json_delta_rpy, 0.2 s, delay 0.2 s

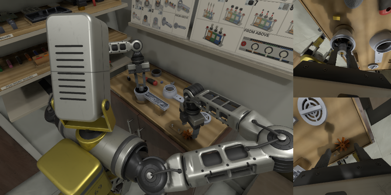R 347 -197 67, 0 0 -100, -56 -83 0, 72. L 448 133 121, -27 -22 -94, 64 -77 0, 27. Base. Camera -109 -347 683, 58 47 -67, 56 -82 -9

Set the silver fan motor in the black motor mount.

{"left": {"position": {"x": -0.4, "y": 0.8, "z": -0.9}, "grip": 0.19}}
